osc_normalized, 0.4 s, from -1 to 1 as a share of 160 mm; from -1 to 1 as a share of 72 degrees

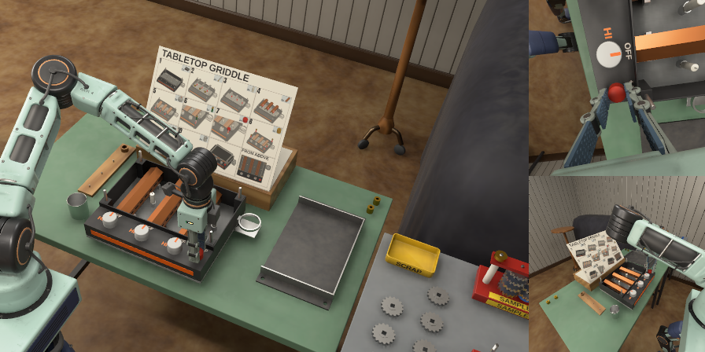R 340 -270 102, 0 0 -100, 100 7 0, 28. Base. Camera -466 -659 1241, 69 20 -70, 35 -93 8

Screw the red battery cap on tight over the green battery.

[0.000, 0.000, 0.000, 0.000, 0.000, 0.006, 0.37, 0.000, 0.000, 0.000]
